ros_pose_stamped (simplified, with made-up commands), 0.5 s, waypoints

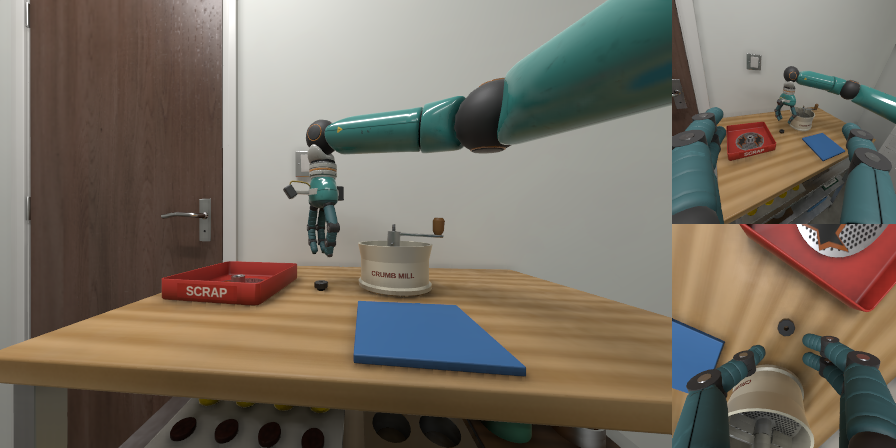R 624 -217 91, -1 -1 -100, 100 -2 -1, 41, tips 0 -30 146, 12 28 147, -12 28 146. L 440 179 318, 48 -87 -7, -87 -49 8, 126, tips 0 75 145, 12 -74 147, -12 -74 147. Base. Head -25 0. Camera 179 -38 142, 91 -42 0, -42 -91 0
right_pose: {position: {x: 0.6243, y: -0.2168, z: 0.0912}, orientation: {x: 0.716, y: 0.699, z: -0.004, w: 0.000}}
right_gripper: {position: 0.0408}
right_thumb: {thumb_x: 0.0000, thumb_y: -0.0295, thumb_z: 0.1457}
right_index: {index_x: 0.0115, index_y: 0.0282, index_z: 0.1468}
right_middle: {middle_x: -0.0115, middle_y: 0.0285, middle_z: 0.1464}
left_pose: {position: {x: 0.4400, y: 0.1795, z: 0.3182}, orientation: {x: 0.645, y: -0.344, z: 0.573, w: 0.371}}
left_gripper: {position: 0.1261}
left_thumb: {thumb_x: 0.0000, thumb_y: 0.0751, thumb_z: 0.1454}
left_index: {index_x: 0.0115, index_y: -0.0741, index_z: 0.1465}
left_middle: {middle_x: -0.0115, middle_y: -0.0741, middle_z: 0.1465}
base: {forward: 0.0000, left: 0.0000, turn_left: 0.000}
head: {pan: -0.436, tilt: 0.001}

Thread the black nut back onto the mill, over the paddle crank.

right_pose: {position: {x: 0.6259, y: -0.2109, z: 0.0198}, orientation: {x: 0.715, y: 0.700, z: 0.000, w: -0.001}}
right_gripper: {position: 0.0407}
right_thumb: {thumb_x: 0.0000, thumb_y: -0.0287, thumb_z: 0.1450}
right_index: {index_x: 0.0115, index_y: 0.0281, index_z: 0.1468}
right_middle: {middle_x: -0.0115, middle_y: 0.0286, middle_z: 0.1463}
left_pose: {position: {x: 0.4400, y: 0.1794, z: 0.3184}, orientation: {x: 0.645, y: -0.344, z: 0.573, w: 0.371}}
base: {forward: -0.0001, left: 0.0000, turn_left: 0.000}
head: {pan: -0.436, tilt: 0.000}
